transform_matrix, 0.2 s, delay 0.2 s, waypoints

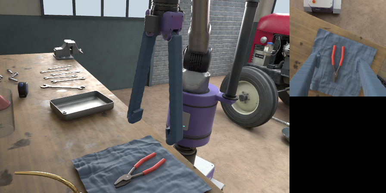R 754 246 143, -1 0 -100, 5 100 0, 120. Camera 1226 577 472, -73 -57 -39, -64 77 7
matrix: -0.999 0.054 -0.005 0.754 0.054 0.999 -0.005 0.246 0.005 -0.005 -1.000 0.143; gripper: 0.120

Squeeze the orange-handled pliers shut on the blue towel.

done
